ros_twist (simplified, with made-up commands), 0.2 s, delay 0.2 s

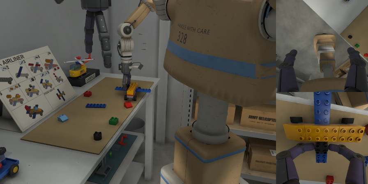R 78 -581 847, -1 0 -100, 59 81 -1, 30, tips 0 -25 129, 0 22 129. L 407 44 1195, 0 0 -100, 0 -100 0, 126, tips 0 75 146, 0 -74 147. Base. Camera 564 601 1326, -39 -84 -36, -91 42 0

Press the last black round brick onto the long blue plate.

right_twist: {linear: {x: 0.125, y: 0.164, z: 0.067}, angular: {x: 0.00, y: 0.00, z: 0.00}}
right_gripper: {position: 0.047}
right_thumb: {thumb_x: 0.000, thumb_y: 0.010, thumb_z: -0.001}
right_index: {index_x: 0.000, index_y: -0.005, index_z: -0.001}
left_twist: {linear: {x: -0.002, y: 0.001, z: 0.001}, angular: {x: 0.00, y: 0.00, z: 0.00}}
left_gripper: {position: 0.126}
left_thumb: {thumb_x: 0.000, thumb_y: 0.000, thumb_z: 0.000}
left_index: {index_x: 0.000, index_y: 0.000, index_z: 0.000}
cmd_vel: {linear: {x: 0.000, y: 0.000}, angular: {z: 0.00}}
